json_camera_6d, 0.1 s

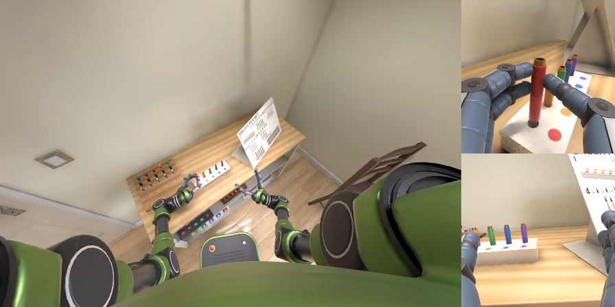R 97 147 896, -58 -79 20, 80 -50 33, 126, tips 0 -75 146, 12 74 147, -12 74 147. L -206 140 902, 40 -77 49, 92 34 -21, 9, tips 0 13 145, 12 -13 146, -12 -13 146. Base. Camera 940, 0 -54 -84
{"right": {"position": [0.097, 0.147, 0.896], "rotation": [0.156, -0.350, -0.924, 0.801, -0.502, 0.325], "gripper": 0.126, "thumb": [0.000, -0.075, 0.146], "index": [0.012, 0.074, 0.147], "middle": [-0.012, 0.074, 0.147]}, "left": {"position": [-0.206, 0.140, 0.902], "rotation": [0.007, -0.536, -0.844, 0.916, 0.342, -0.209], "gripper": 0.009, "thumb": [0.000, 0.013, 0.145], "index": [0.012, -0.013, 0.146], "middle": [-0.012, -0.013, 0.146]}, "base": [0.000, 0.000, 0.000]}

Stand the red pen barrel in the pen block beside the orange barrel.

{"right": {"position": [0.097, 0.147, 0.896], "rotation": [0.156, -0.350, -0.924, 0.801, -0.502, 0.325], "gripper": 0.126, "thumb": [0.000, -0.075, 0.146], "index": [0.012, 0.074, 0.147], "middle": [-0.012, 0.074, 0.147]}, "left": {"position": [-0.206, 0.141, 0.905], "rotation": [0.008, -0.539, -0.842, 0.916, 0.341, -0.210], "gripper": 0.000, "thumb": [0.000, -0.001, 0.138], "index": [0.012, -0.001, 0.141], "middle": [-0.012, -0.001, 0.141]}, "base": [0.000, 0.000, 0.000]}
